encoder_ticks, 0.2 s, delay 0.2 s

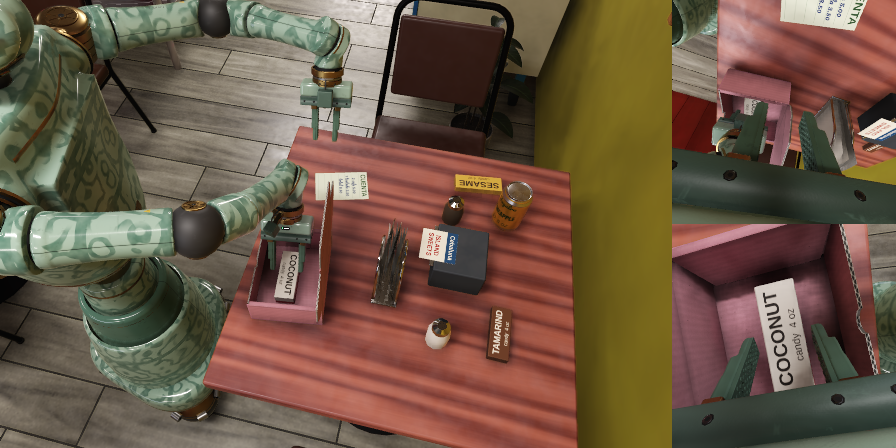R joints 89 -3 -122 62 125 -106 18, 480 -86 893, -6 -49 -87, -99 13 0, 54. L joints 84 32 -72 68 131 -104 -30, 572 159 1060, -5 -42 -91, 99 -12 0, 33. Torso joints 382. Base. Camera 576 -652 1910, 1 55 -83, 100 -2 0
3064,2010,660,2758,3471,840,2255,54,3002,2407,1233,2817,3542,863,1710,33,382,0,0,2048

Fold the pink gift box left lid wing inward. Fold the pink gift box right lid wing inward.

3159,2185,717,3011,3441,904,2277,51,3002,2406,1232,2817,3542,863,1710,33,382,0,0,2048
